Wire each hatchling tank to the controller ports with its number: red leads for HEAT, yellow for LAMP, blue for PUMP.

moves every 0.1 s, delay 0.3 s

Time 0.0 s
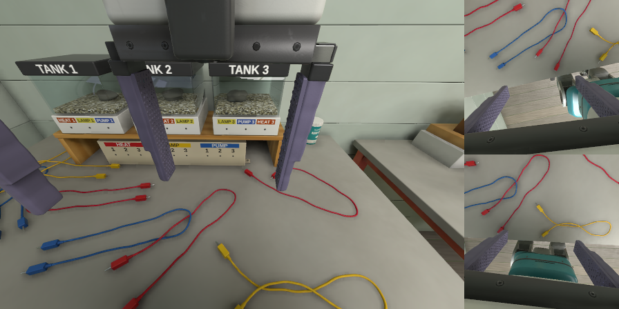C536 R497536287500600500599500489128e568487273 L435536279500600500599500489128e384485226 E506536

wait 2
R497500499499501501500
R493500497498501504500
R489500495497502506500
R486499494496504508500e504501500
R482498492494505510500e505500499
R477496491493506512500e506502501
R473493489491507515500e507504503
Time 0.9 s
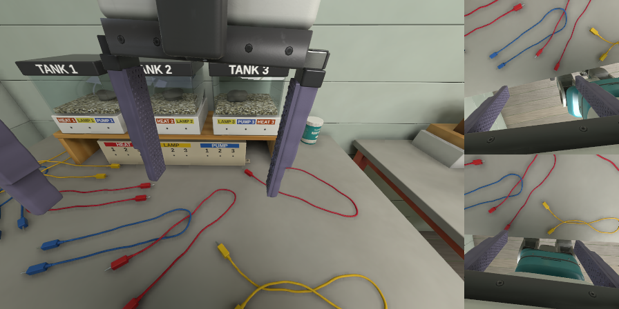C536 R494536286495600497599505487128e569488274 L435536279500600500599500489128e384485226 E506536

R471489488489509516500e509505502
R470486487487512517500e510506503
R469484486485514518500e512508503
R471482486482517517500e515509503
R473478486478520516500e517510503
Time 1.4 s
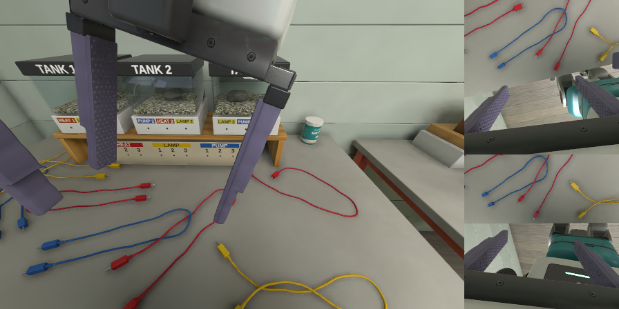C536 R479532279466593483591528469128e572489274 L435536279500600500599500489128e384485226 E506536

R474474487474521517500e518512504
R477471490470522516500e520513503
R480466495466523516500
R483462501463524515500
R488461507460523515500
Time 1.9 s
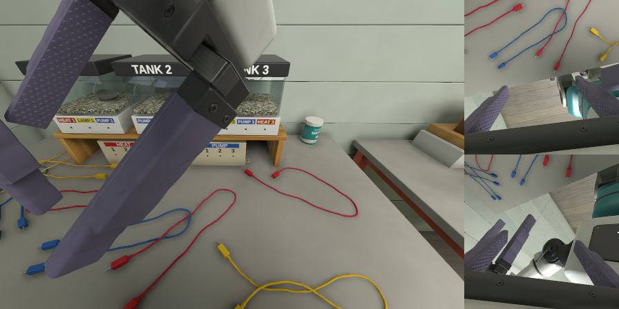C536 R463519272431565469561530427128e580494276 L435536279500600500599500489128e384485226 E506536

R493460515457523515500
R498461523454523515500
R505465532451522515500
R511471540450521515500
R518480547449520515500
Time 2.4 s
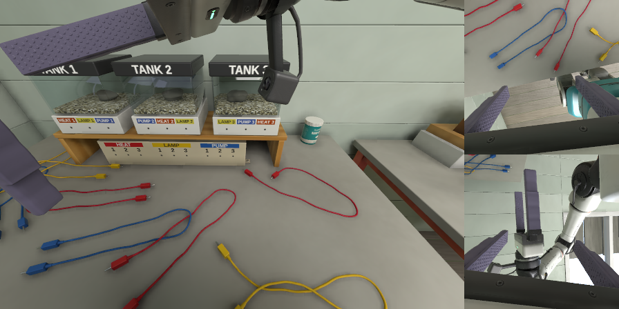C536 R457498276405519476519472406128e591502276 L435536279500600500599500489128e384485226 E506536

R525490552447520516500
R531500555447520517500e520520494
R538506556447520519500e520518492
R544505552448519521500e519515490
R546502543453516521500e517511489
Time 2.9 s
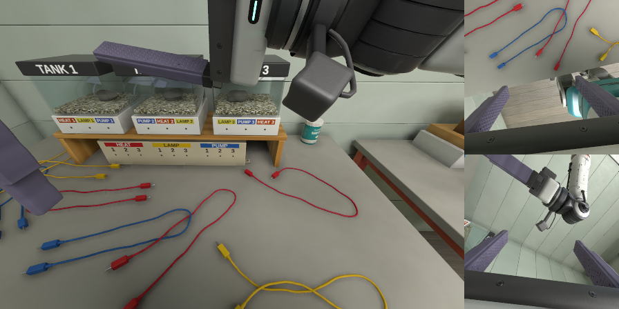C536 R466487301403484517510406468128e603511274 L435536279500600500599500489128e384485226 E506536

R543503533458514519500e516508489
R544513533458515518500e512506490
R550531541458519516500e511510492
R555548547460523513500e508511495
R558559543462525509500e505510497
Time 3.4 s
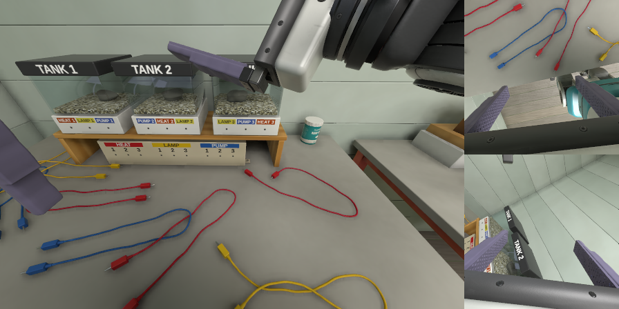C536 R490490325422488561548425545128e613519269 L435536279500600500599500489128e384485226 E506536

R557563532464526507500e505509498
R555563519466525505500e503507499
R553562507468523504500e503507498
R550559497471522503500e503508498
R546554489473521501500e502506499
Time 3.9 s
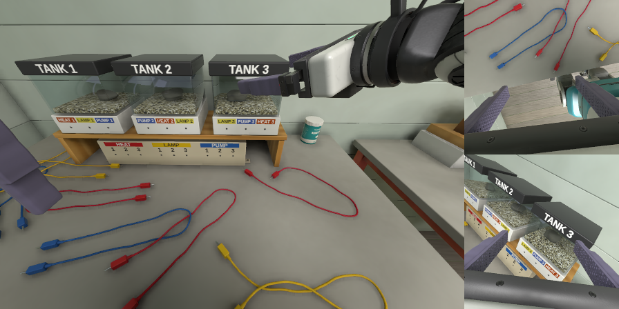C536 R521520346455530584583479552128e618524265 L435536279500600500599500489128e384485225 E506536

R542548484475519500500e502506499
R537541480477517500500e501504499
R532535477479516499500e502504499
R528530476481514498500e501504500
R525524477484511498500e501504499
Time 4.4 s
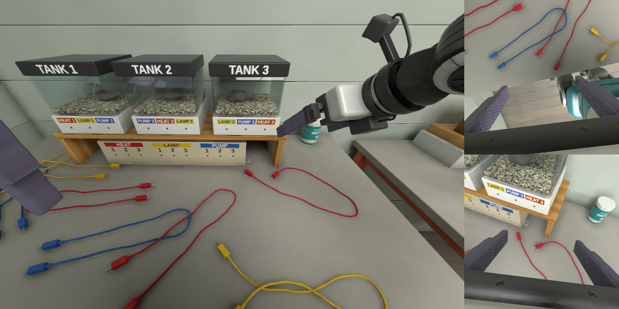C536 R547550341484571569598503519128e620529264 L435536279500600500599500489128e384485226 E506536

R521519479486509498500e501503499
R517515482489508498500e500502500
R512511485491507498500e500503501
R509507489493505499500
R505505493496502499500
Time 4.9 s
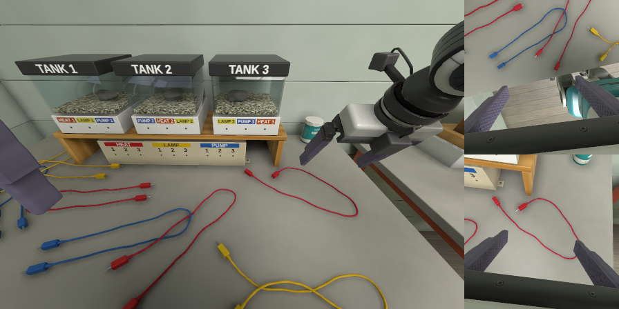C536 R561564328500589545600502496128e621531263 L435536279500600500599500489128e384485226 E506536

R503502497498501499500
hold
hold
hold
hold
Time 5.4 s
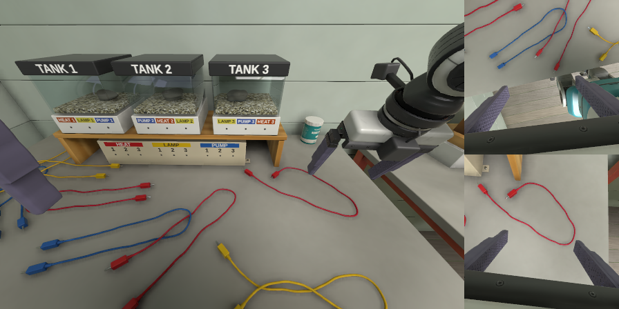C536 R565567324504593537599500489128e621532263 L435535279500600500599500489128e384485226 E506536

L501500500500499499500
L503501501500498497500
L506502501500497494500e496504497
L508502502501496492500e495505495
L511502503501495490500e493507495
L514502503500493487500e492509495
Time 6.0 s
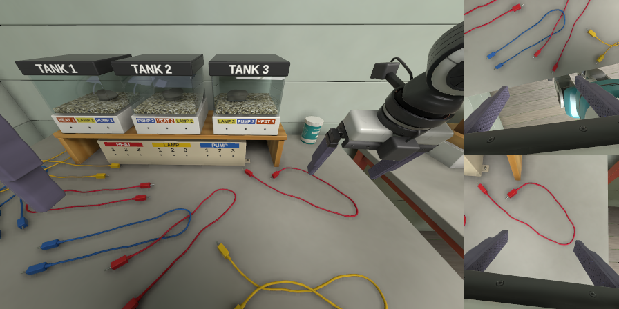C536 R565567324504593537599500489128e621532263 L436536279503600500600497491128e384485226 E506536

L516500504500492485500e491511493
L518498505500491482500e489514493
L521496507500489480500e488516494
L523493509499488478500e488518494
L524489510498488476500e488520495
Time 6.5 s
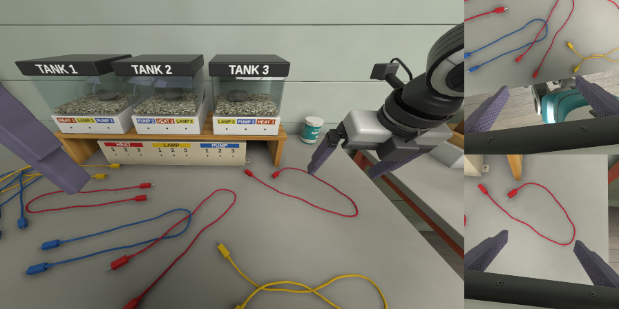C536 R564567324504593537599500489128e621532263 L443537281527596503596473504128e380490223 E506536

R500500500 L524484512496487474500e487522496
L524479514495486472500e487523497
L523474516493486470500e487524498
L520470518491486469500e486527500
L516468520489485468500e487529502
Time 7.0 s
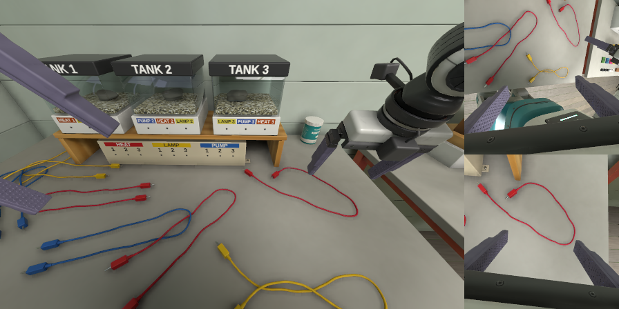C536 R565567324504593537599500489128e621532263 L456530287566575510570434527128e373500220 E506536

L512465523487486467500
L508464526484487466500
L504466529481487466500e491529511
L500470531478488466500e492531514
L497476534475490467500e493528516
